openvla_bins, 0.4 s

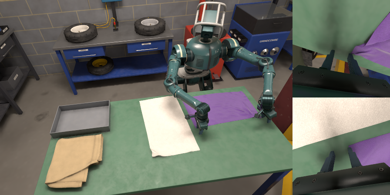R 348 211 1188, 11 69 71, -12 -70 70, 39. L 809 142 1224, 41 61 68, -28 -63 73, 39. Base. Camera 1823, -5 -73 -69

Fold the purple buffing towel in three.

128 133 121 128 128 128 89 133 134 119 128 128 128 90 128 128 128
